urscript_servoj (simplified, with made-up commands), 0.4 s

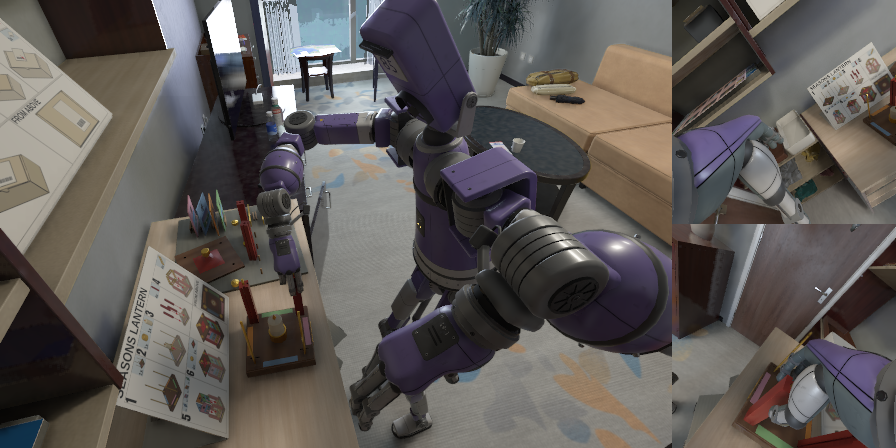R joints 98 32 -102 102 101 -42 -28, 403 26 161, -1 1 -100, 1 100 1, 35, tips 16 21 124, 25 72 126, 5 72 125, -10 42 59. L joints 86 108 -39 103 103 -86 2, 300 500 463, 0 0 -100, -100 0 0, 96, tips 15 12 123, 21 -106 124, 4 -106 125, -13 -107 122. Torso joints 518. Base. Camera 414 689 893, -15 -76 -63, -97 23 -4
right: servoj([1.7083, 0.5662, -1.7802, 1.7803, 1.7635, -0.7344, -0.4927])
right: rq_move(161)
right: set_thumb([0.016, 0.021, 0.124])
right: set_index([0.025, 0.072, 0.126])
right: set_middle([0.005, 0.072, 0.125])
right: set_ring([-0.010, 0.042, 0.059])
left: servoj([1.5005, 1.8765, -0.6786, 1.7995, 1.8036, -1.4952, 0.0304])
left: rq_move(0)
left: set_thumb([0.015, 0.012, 0.123])
left: set_index([0.021, -0.106, 0.124])
left: set_middle([0.004, -0.106, 0.125])
left: set_ring([-0.013, -0.107, 0.122])
set_torso([0.518])
set_base([0.000, 0.000, 0.0000])

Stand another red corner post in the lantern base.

right: servoj([1.7289, 0.5659, -1.7889, 1.7839, 1.7854, -0.7344, -0.4936])
right: rq_move(153)
right: set_thumb([0.015, 0.020, 0.124])
right: set_index([0.024, 0.074, 0.125])
right: set_middle([0.006, 0.073, 0.125])
right: set_ring([-0.010, 0.040, 0.066])
left: servoj([1.4978, 1.8756, -0.6846, 1.8004, 1.8018, -1.4916, 0.0304])
set_torso([0.519])
